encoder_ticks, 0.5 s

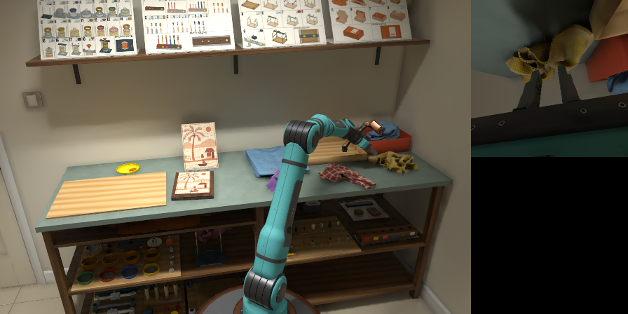R joints 5 23 87 -53 45 77, 970 -208 83, 47 -60 -64, 79 62 0, 26. Base. Camera -957 -462 905, 79 45 -42, 48 -88 -3
2108,2305,3035,1450,2557,2924,26,0,0,2048

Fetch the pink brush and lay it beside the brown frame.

2115,2320,3040,1433,2539,2943,26,0,0,2048
